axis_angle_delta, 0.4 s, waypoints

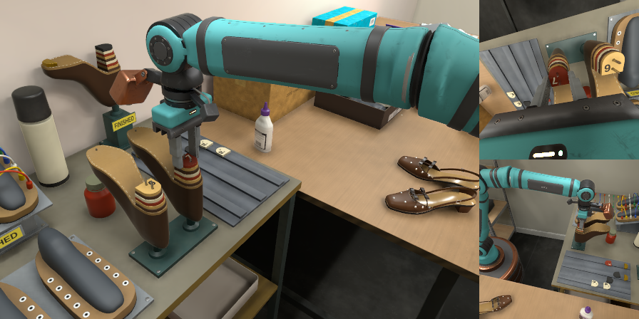R 794 -154 197, 0 0 -100, 29 96 0, 35. Base. Camera 489 389 622, 27 -77 -57, -93 -35 3

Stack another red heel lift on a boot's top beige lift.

position: 0.0 0.1 0.1; gripper: 4.8
base: 0.0 0.0 0.0
